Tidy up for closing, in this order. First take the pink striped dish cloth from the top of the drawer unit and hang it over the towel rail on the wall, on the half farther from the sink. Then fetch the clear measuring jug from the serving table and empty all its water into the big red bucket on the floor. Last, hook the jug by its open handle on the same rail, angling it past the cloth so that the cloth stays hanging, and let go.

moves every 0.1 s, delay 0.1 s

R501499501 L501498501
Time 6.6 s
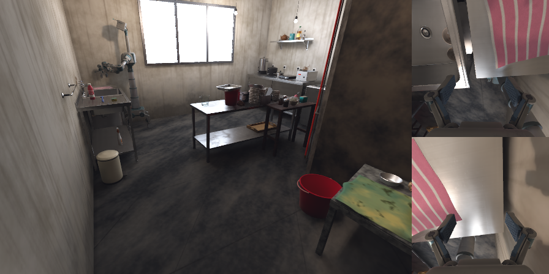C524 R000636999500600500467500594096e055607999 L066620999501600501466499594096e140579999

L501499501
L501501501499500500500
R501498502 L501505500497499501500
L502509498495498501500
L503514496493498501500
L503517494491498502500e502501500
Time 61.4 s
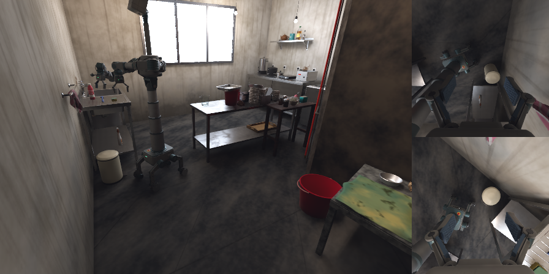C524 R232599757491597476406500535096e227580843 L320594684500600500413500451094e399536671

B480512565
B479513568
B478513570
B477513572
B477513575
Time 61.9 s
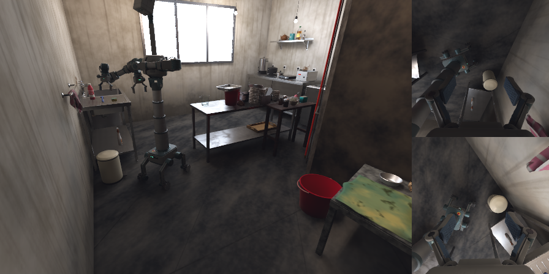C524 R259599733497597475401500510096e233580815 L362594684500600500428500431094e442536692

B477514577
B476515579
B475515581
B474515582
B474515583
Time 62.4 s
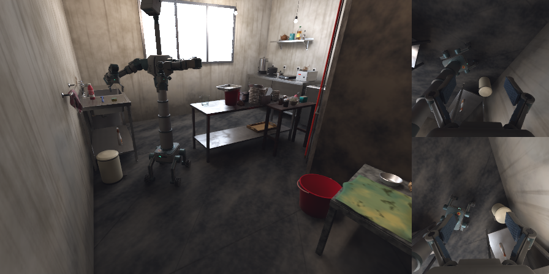C524 R296599715505597475402500481096e247580785 L409594698500600500451500413094e483536729

B473516585
B473516586
B473516587
B473516588
B472516589
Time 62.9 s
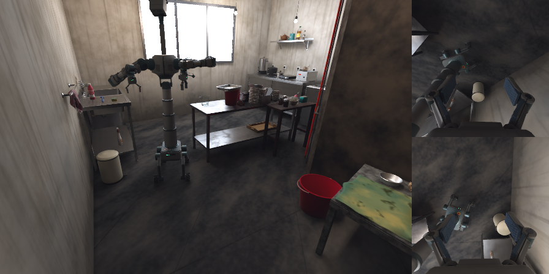C524 R341599708512597478413500450096e272580758 L454594728500600500482500402094e514536781

B472516589
B472516589
B472516589
B472516589
B472516589
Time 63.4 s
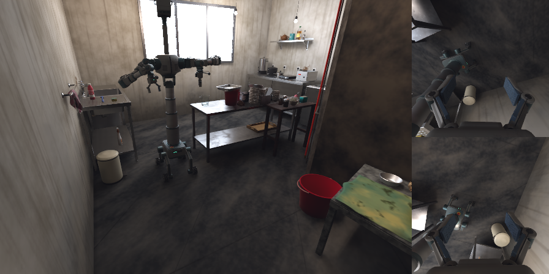C524 R391599718520597484437500422096e305580741 L489594778500600500518500402094e526536842

B473516588
B473516587
B473515586
B473515586
B474515585
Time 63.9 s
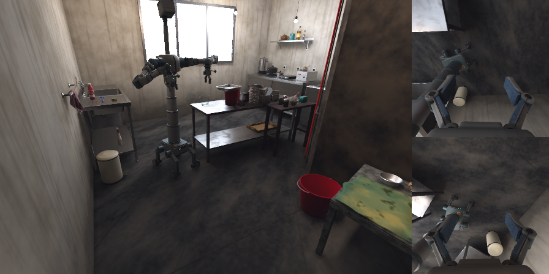C524 R427599739523597490462500407096e341580736 L503594824500600500546500411094e518536903

B474516583
B474515582
B475515580
B476514578
B476514576
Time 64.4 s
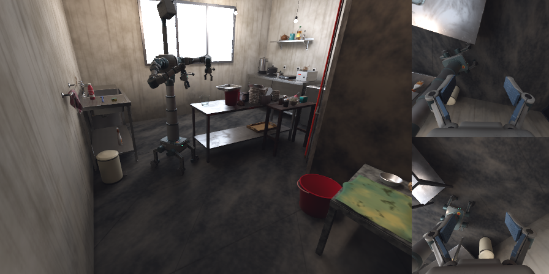C524 R458599774525597498494500400096e375580742 L502594879500600500573500431094e494536954

B477514574
B478513572
B479513570
B479512567
B480512564
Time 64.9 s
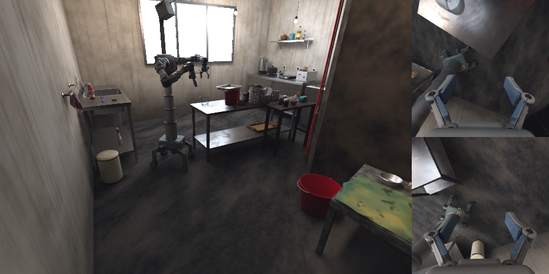C524 R472599804525597504518500402096e402580755 L490594917500600500587500450094e460536991

B481511561
B482511558
B483511555
B484510552
B485509549
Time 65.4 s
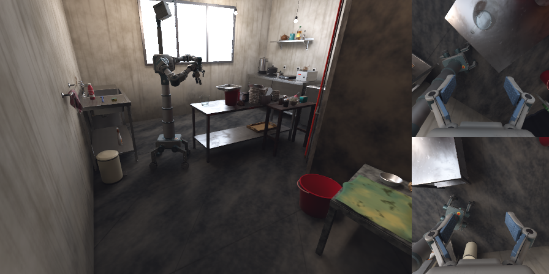C524 R478599836524597510540500409096e420580771 L470594950500600500596500472094e427536999

B486509546
B488508542
B489507538
B489507534
B490507531
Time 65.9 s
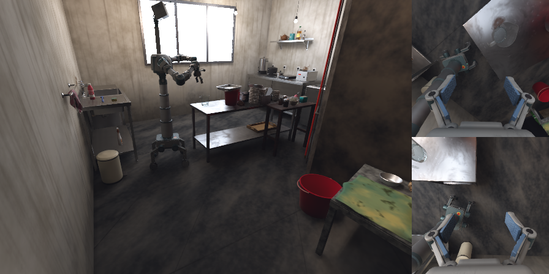C524 R479599854522597513552500415096e431580784 L455594966500600500599500485094e400536999

B492505527
B493504523
B494504520
B496503516
B497502512
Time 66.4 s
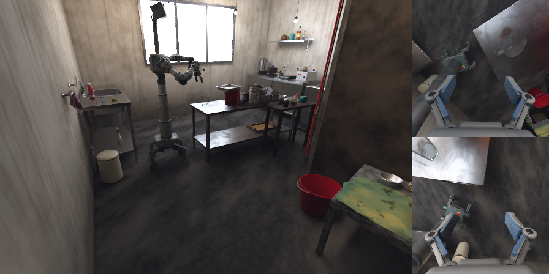C524 R478599867521597515560500420096e436580792 L444594976500600500600500494094e385536999

B498502507
B499501503
hold
hold
L504508497500498500500
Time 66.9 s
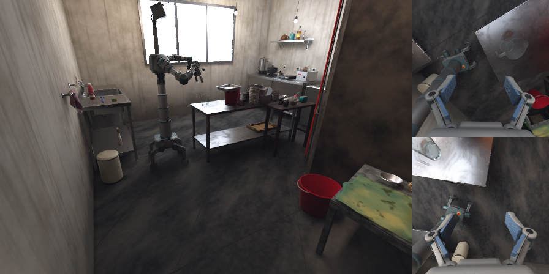C524 R478599868521597515560500420096e437580793 L443594977500600500600500495094e383536999

L510519496500495500500
L516530495500492500500
L521537495500490500500
L524543493500488499500
L525546493500488499496
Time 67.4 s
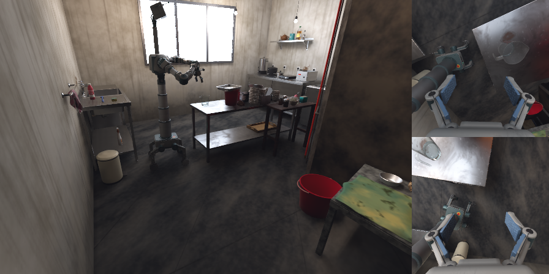C524 R478599868521597515560500420096e437580793 L454614973499600500599501513094e392544999

L525547493500488499500
L525546493500487499494e523524479
L526546493500487499500e522524477
L526546493500488498500e523524474
L524545493500489498500e519526474
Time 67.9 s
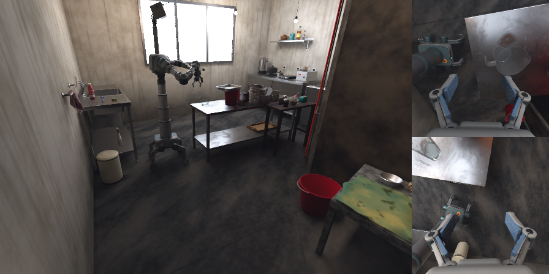C524 R478599868521597515560500420096e437580793 L467637970499600500595501533088e404557999

L522540494500489499500
L518533495500491499500
L513523497500493498497
L506512499
L500503500500499499500
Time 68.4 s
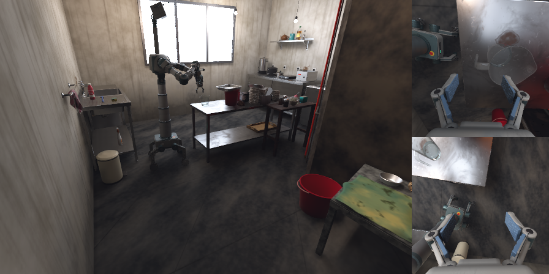C524 R478599867521597516560500420096e437580793 L475653967500600500589500546085e410567999

hold
hold
L499498501
hold
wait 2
L499507501
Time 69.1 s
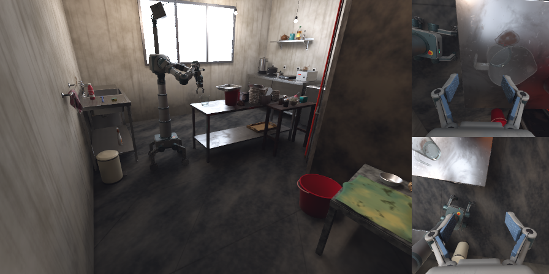C524 R478599867521597516560500420096e437580793 L476653967500600500589500546085e410567999

L499517501
L499526500
L499529500
L498528501
L498524501
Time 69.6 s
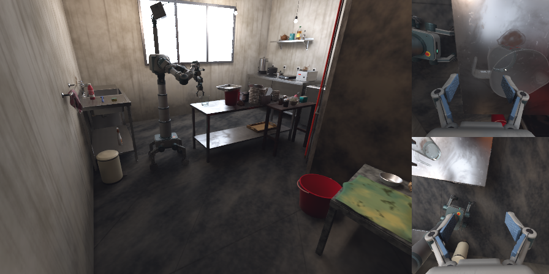C524 R478599867521597516560500420096e437580793 L475668967499600500589501546085e411574997

L499521501
L499518500
L499510500
L498502501
hold
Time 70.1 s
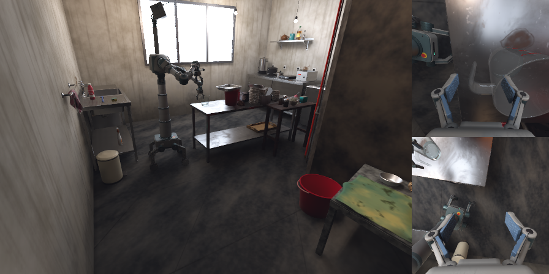C524 R478599867521597516560500420096e437580793 L476675967500600500589500546085e411579993

L498498501500500500475
hold
hold
hold
hold
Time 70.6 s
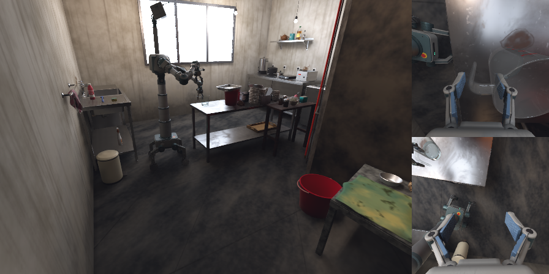C524 R478599867521597516560500420096e437580793 L476675968500600500589500546060e411579993

hold
L499498500500500499473
hold
hold
hold
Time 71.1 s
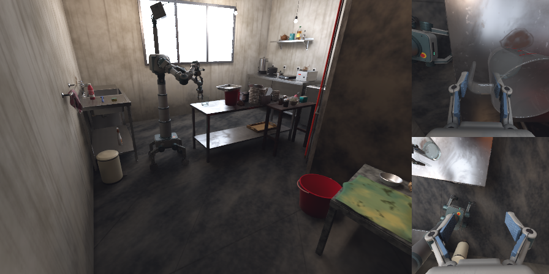C524 R478599867521597516560500420096e437580793 L476675968500600500589500546049e411579993

L498499500500500500490
L498499500500500500490
L498499500500500500490
hold
hold
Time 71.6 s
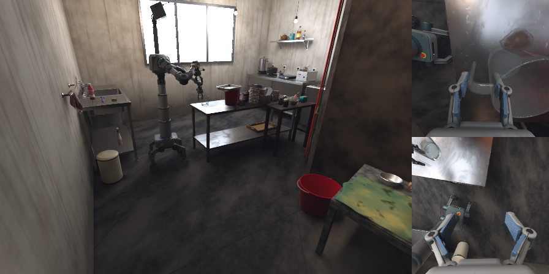C524 R478599867521597516560500420096e437580793 L476675967500600500589500546048e411579993

hold
hold
L498489500
L498478500
L500464501
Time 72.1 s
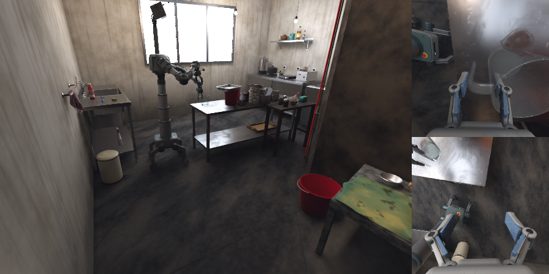C524 R478599867521597516560500420096e437580793 L475671967499600500589501546048e411577995

L499457501500499499500
L495458502500494499500
L491465504500488500500
L488477506500485500500
L488486508500483499500
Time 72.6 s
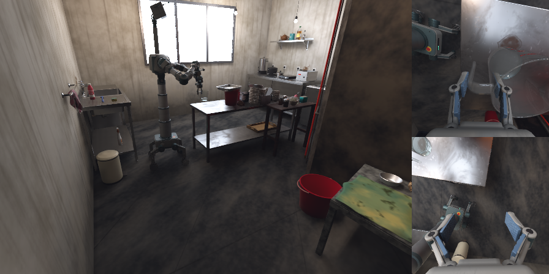C524 R478599867521597516560500420096e437580793 L472653969499600500579501561048e408567999

L487492508500482499500
L487492508500482499500
L487492508500482499500
L487492507500482499500
L487492507500482499500
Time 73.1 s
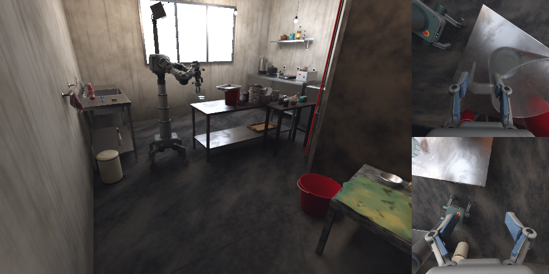C524 R478599867521597516560500420096e437580793 L467650972500600500557500582048e403565999

L486492508500482499500
L486493508500483500500e493495509
L486493507500483500500
L487492507501482500500
L487492507501482499500
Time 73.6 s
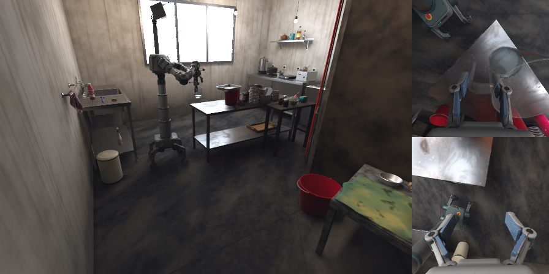C524 R478599867521597516560500420096e437580793 L460647976500600500526500597048e397563999

L487493507500483499500
L486493508500483500500
L487493507500482500500
L487493507501482500500
L487492507501482500500
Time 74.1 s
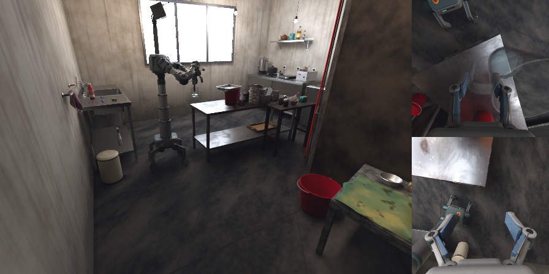C524 R478599868521597515560500420096e437580793 L454645980500600499493500600048e391562999

L487492507500482500500
L486493508500482500500
L486493507501483500500
L486492507501483500500
L487492507501483500500
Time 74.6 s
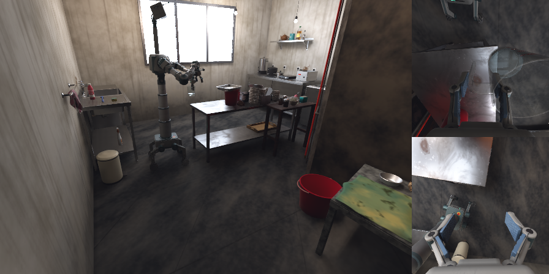C524 R478599868521597515560500420096e437580793 L446641985500600499457501590048e384561999

L488493506500483500500e492495505
L489493506500484500500
L491494505501488500500
L492496504501491501500
L495496502
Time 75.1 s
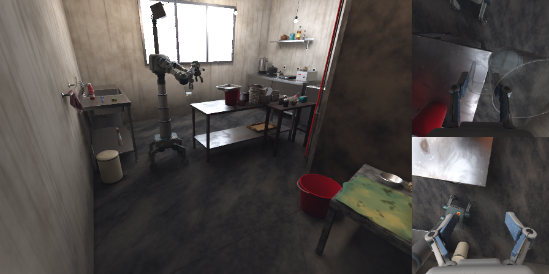C524 R478599868521597515560500420096e436580793 L442640987500600499437501578048e379560999

hold
hold
hold
hold
L499497499
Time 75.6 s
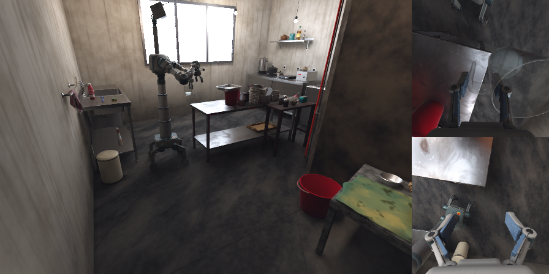C524 R478599868521597515560500420096e436580793 L442639987500600499437501578048e379560999

L499497498
L499497498502500501500
hold
L499498500501500500500
hold
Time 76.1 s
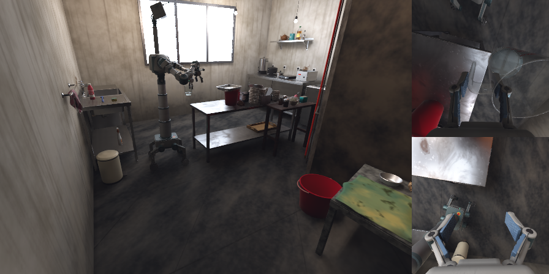C524 R478599868521597515560500420096e437580793 L442639987500600500437500578048e379560999

hold
B501497499
B502491498
B503484496
B504477494
